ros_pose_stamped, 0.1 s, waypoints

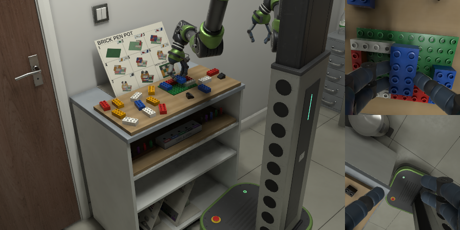R 286 -396 205, 0 0 -100, -87 -50 0, 46, tips 0 -32 145, 12 31 147, -12 31 147. L 506 -13 77, -3 -7 -100, 16 98 -8, 25, tips 0 21 144, 12 -21 147, -12 -21 147. Base. Camera -683 1331 930, 58 -63 -51, -75 -66 -3
right_pose: {position: {x: 0.2859, y: -0.3961, z: 0.2046}, orientation: {x: -0.866, y: 0.500, z: 0.002, w: 0.000}}
right_gripper: {position: 0.0460}
right_thumb: {thumb_x: 0.0000, thumb_y: -0.0321, thumb_z: 0.1453}
right_index: {index_x: 0.0115, index_y: 0.0310, index_z: 0.1466}
right_middle: {middle_x: -0.0115, middle_y: 0.0310, middle_z: 0.1465}
left_pose: {position: {x: 0.5057, y: -0.0128, z: 0.0772}, orientation: {x: -0.082, y: -0.996, z: 0.038, w: 0.011}}
left_gripper: {position: 0.0248}
left_thumb: {thumb_x: 0.0000, thumb_y: 0.0209, thumb_z: 0.1440}
left_index: {index_x: 0.0115, index_y: -0.0211, index_z: 0.1465}
left_middle: {middle_x: -0.0115, middle_y: -0.0210, middle_z: 0.1468}
base: {forward: 0.0000, left: 0.0000, turn_left: 0.000}

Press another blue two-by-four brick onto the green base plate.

right_pose: {position: {x: 0.2864, y: -0.3961, z: 0.2042}, orientation: {x: -0.866, y: 0.500, z: 0.004, w: 0.002}}
right_gripper: {position: 0.0461}
right_thumb: {thumb_x: 0.0000, thumb_y: -0.0321, thumb_z: 0.1454}
right_index: {index_x: 0.0115, index_y: 0.0316, index_z: 0.1465}
right_middle: {middle_x: -0.0115, middle_y: 0.0316, middle_z: 0.1465}
left_pose: {position: {x: 0.5077, y: -0.0145, z: 0.0544}, orientation: {x: -0.083, y: -0.996, z: 0.038, w: 0.012}}
left_gripper: {position: 0.0110}
left_thumb: {thumb_x: 0.0000, thumb_y: -0.0082, thumb_z: 0.1300}
left_index: {index_x: 0.0115, index_y: 0.0058, index_z: 0.1346}
left_middle: {middle_x: -0.0115, middle_y: 0.0069, middle_z: 0.1348}
base: {forward: 0.0002, left: 0.0003, turn_left: 0.001}
